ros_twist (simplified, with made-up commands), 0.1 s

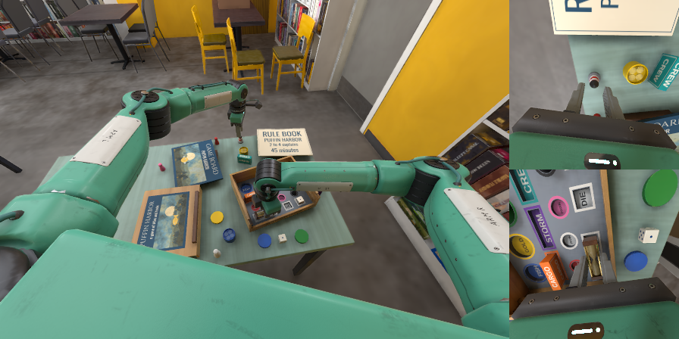R 423 43 46, 0 0 -100, -82 -57 0, 22. L 793 237 67, 0 0 -100, -100 -8 0, 33. Base. Camera 131 17 646, 61 14 -78, 22 -98 0

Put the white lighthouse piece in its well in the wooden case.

right_twist: {linear: {x: -0.001, y: 0.003, z: -0.019}, angular: {x: 0.00, y: 0.00, z: 0.00}}
right_gripper: {position: 0.020}
left_twist: {linear: {x: -0.004, y: 0.001, z: -0.044}, angular: {x: 0.00, y: 0.00, z: 0.00}}
left_gripper: {position: 0.033}
cmd_vel: {linear: {x: 0.000, y: 0.000}, angular: {z: 0.00}}
